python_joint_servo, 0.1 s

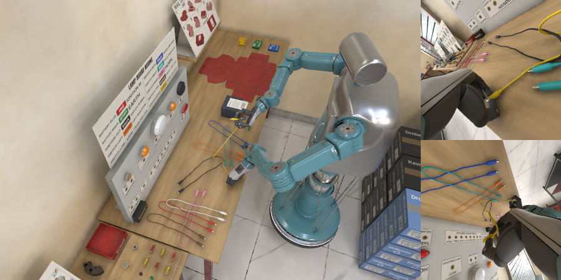R joints 80 21 -101 102 7 -36 -51, 550 68 201, 94 34 0, -24 67 -70, 0, tips 18 36 106, 18 58 109, 6 45 63. L joints 72 45 -108 100 32 -82 130, 463 304 -4, 1 0 -100, -59 -81 0, 1, tips 17 -34 107, 18 -57 108, 7 -43 74. Torso joints 357. Base. Camera 316 1131 1329, 20 -61 -77, -95 -32 0
right.servo_j([1.400, 0.371, -1.767, 1.774, 0.128, -0.620, -0.895])
right.gripper.move(0.000)
right.move_thumb(0.018, 0.036, 0.106)
right.move_index(0.018, 0.058, 0.109)
right.move_middle(0.006, 0.045, 0.063)
left.servo_j([1.260, 0.779, -1.888, 1.753, 0.562, -1.432, 2.267])
left.gripper.move(0.001)
left.move_thumb(0.017, -0.034, 0.107)
left.move_index(0.018, -0.057, 0.108)
left.move_middle(0.007, -0.043, 0.074)
torso.move(0.357)
base.move(0.000, 0.000, 0.000)

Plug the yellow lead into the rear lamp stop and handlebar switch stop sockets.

right.servo_j([1.401, 0.371, -1.767, 1.774, 0.130, -0.620, -0.895])
right.move_thumb(0.019, 0.053, 0.096)
right.move_index(0.023, 0.039, 0.095)
left.servo_j([1.257, 0.777, -1.890, 1.750, 0.564, -1.429, 2.266])
left.gripper.move(0.000)
left.move_thumb(0.019, -0.048, 0.099)
left.move_index(0.021, -0.044, 0.100)
left.move_middle(0.007, -0.043, 0.071)
